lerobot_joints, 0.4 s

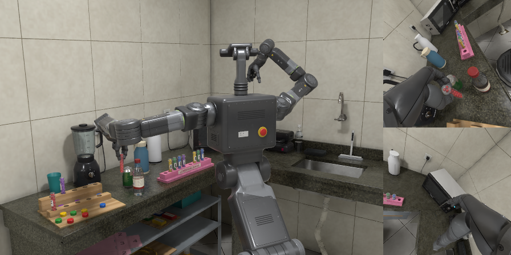R joints 126 64 -72 102 -88 106 -142, 390 -328 540, 0 0 -100, 100 0 0, 96, tips 15 -12 123, 21 106 124, 4 106 125, -13 107 122, -28 104 102. L joints 111 106 -111 101 114 -66 -56, 313 503 192, 0 1 -100, -71 70 0, 13, tips 15 -33 124, 24 -62 125, 6 -60 125, -10 -42 56, -22 -42 51. Torso joints 331. Base. Camera -1411 858 681, 90 -39 -19, -40 -92 -1
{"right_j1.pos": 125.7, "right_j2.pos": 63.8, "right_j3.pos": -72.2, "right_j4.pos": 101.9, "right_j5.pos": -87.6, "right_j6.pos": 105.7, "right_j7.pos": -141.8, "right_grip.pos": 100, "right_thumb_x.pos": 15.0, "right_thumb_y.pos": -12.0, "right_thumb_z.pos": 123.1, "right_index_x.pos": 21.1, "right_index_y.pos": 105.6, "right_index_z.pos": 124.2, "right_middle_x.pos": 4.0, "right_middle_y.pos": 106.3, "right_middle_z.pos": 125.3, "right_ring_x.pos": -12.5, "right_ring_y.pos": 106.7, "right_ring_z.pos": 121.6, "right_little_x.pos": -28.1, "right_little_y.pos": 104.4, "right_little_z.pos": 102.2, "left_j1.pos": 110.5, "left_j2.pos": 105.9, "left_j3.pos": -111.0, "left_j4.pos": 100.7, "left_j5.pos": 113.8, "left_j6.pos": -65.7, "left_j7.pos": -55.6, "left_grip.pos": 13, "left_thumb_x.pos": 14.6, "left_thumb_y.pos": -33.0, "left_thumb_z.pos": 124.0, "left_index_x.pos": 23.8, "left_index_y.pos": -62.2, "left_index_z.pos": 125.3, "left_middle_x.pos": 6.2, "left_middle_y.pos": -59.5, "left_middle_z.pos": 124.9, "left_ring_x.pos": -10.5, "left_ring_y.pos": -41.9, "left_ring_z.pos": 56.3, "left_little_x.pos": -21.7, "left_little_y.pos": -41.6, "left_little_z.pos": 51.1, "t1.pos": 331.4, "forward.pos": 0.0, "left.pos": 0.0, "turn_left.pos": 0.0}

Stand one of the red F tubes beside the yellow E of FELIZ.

{"right_j1.pos": 125.7, "right_j2.pos": 63.8, "right_j3.pos": -72.2, "right_j4.pos": 101.9, "right_j5.pos": -87.6, "right_j6.pos": 105.7, "right_j7.pos": -141.8, "right_grip.pos": 100, "right_thumb_x.pos": 14.9, "right_thumb_y.pos": -12.0, "right_thumb_z.pos": 123.1, "right_index_x.pos": 21.1, "right_index_y.pos": 105.6, "right_index_z.pos": 124.3, "right_middle_x.pos": 3.9, "right_middle_y.pos": 106.3, "right_middle_z.pos": 125.3, "right_ring_x.pos": -12.6, "right_ring_y.pos": 106.7, "right_ring_z.pos": 121.6, "right_little_x.pos": -28.2, "right_little_y.pos": 104.3, "right_little_z.pos": 102.2, "left_j1.pos": 109.0, "left_j2.pos": 92.3, "left_j3.pos": -113.9, "left_j4.pos": 97.9, "left_j5.pos": 123.8, "left_j6.pos": -71.8, "left_j7.pos": -74.2, "left_grip.pos": 0, "left_thumb_x.pos": 16.5, "left_thumb_y.pos": -45.0, "left_thumb_z.pos": 120.2, "left_index_x.pos": 22.3, "left_index_y.pos": -54.3, "left_index_z.pos": 122.7, "left_middle_x.pos": 6.1, "left_middle_y.pos": -54.9, "left_middle_z.pos": 123.1, "left_ring_x.pos": -10.7, "left_ring_y.pos": -42.2, "left_ring_z.pos": 56.0, "left_little_x.pos": -21.1, "left_little_y.pos": -40.8, "left_little_z.pos": 51.4, "t1.pos": 331.4, "forward.pos": 0.0, "left.pos": -0.2, "turn_left.pos": 0.0}
